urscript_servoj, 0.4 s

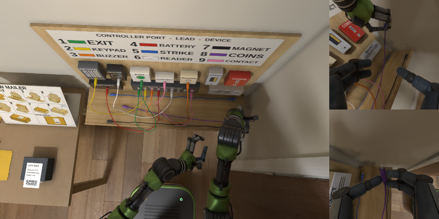R joints 4 10 109 -17 -69 155, 600 -359 203, 12 -54 -83, -99 -14 -5, 6, tips 0 -12 129, 12 11 131, -12 10 130. L joints -39 -1 103 33 -58 18, 499 -188 173, 75 -63 -20, -56 -45 -69, 48, tips 0 33 130, 12 -32 131, -12 -32 130. Torso joints 691. Base. Camera 394 -37 1268, 22 3 -98, 5 -100 -2
servoj([0.0633, 0.1793, 1.9055, -0.3003, -1.2059, 2.7043]) # right
rq_move(243) # right
set_thumb([0.000, -0.012, 0.129]) # right
set_index([0.012, 0.011, 0.131]) # right
set_middle([-0.012, 0.010, 0.130]) # right
servoj([-0.6848, -0.0208, 1.7902, 0.5727, -1.0206, 0.3170]) # left
rq_move(158) # left
set_thumb([0.000, 0.033, 0.130]) # left
set_index([0.012, -0.032, 0.131]) # left
set_middle([-0.012, -0.032, 0.130]) # left
set_torso([0.691])
set_base([0.000, 0.000, 0.0000])

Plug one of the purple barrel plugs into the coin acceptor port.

servoj([-0.0056, 0.1901, 2.0743, -0.4563, -1.2779, 2.6354]) # right
rq_move(255) # right
set_thumb([0.000, -0.010, 0.128]) # right
set_index([0.012, 0.009, 0.130]) # right
set_middle([-0.012, 0.009, 0.130]) # right
servoj([-0.6850, -0.0206, 1.7904, 0.5717, -1.0214, 0.3178]) # left
set_middle([-0.012, -0.032, 0.131]) # left
set_base([0.000, 0.000, -0.0001])
